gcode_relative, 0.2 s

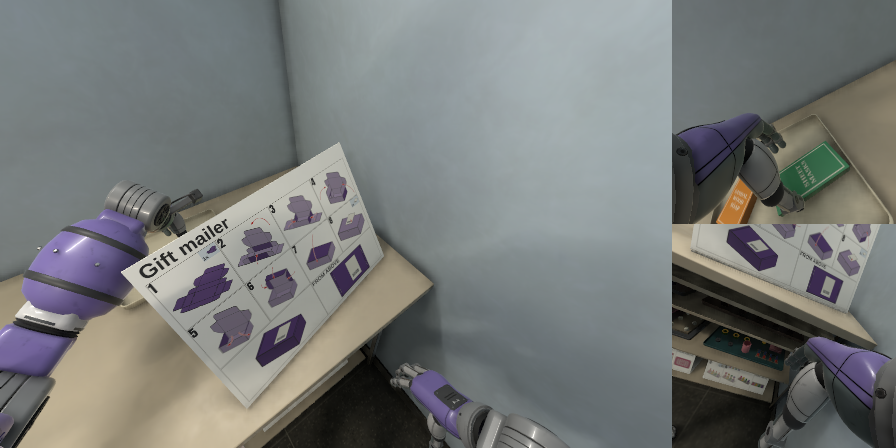R 256 -133 750, -7 12 -99, 87 50 0, 96, tips 15 -12 123, 21 105 124, 4 106 126, -13 107 122. L 542 412 876, 8 -7 -99, -68 -74 -1, 72, tips 15 -3 124, 21 -90 126, 3 -90 126, -12 -91 121. Base. Camera 149 7 1358, 70 6 -72, 9 -100 0

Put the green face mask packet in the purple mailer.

T2 G91 G1 X-3.1 Y0.8 Z-20.0 A0.0 B0.0 C0.0 S72.2
